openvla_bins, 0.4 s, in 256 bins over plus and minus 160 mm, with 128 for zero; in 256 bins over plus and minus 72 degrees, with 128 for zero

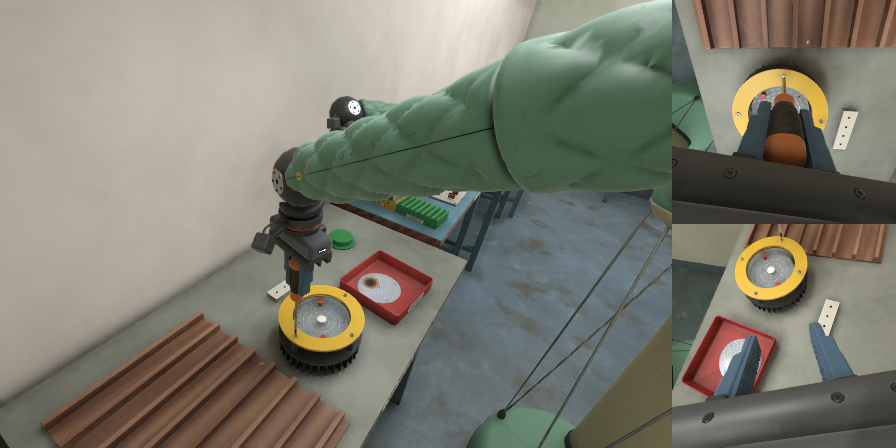R -6 -91 880, -16 96 -22, -99 -15 6, 50. L -69 105 628, -9 84 54, -68 -45 59, 27. Base. Camera 658, 9 -84 -53

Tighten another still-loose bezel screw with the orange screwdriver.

128 128 128 128 128 128 115 128 128 128 131 102 111 1 128 128 128
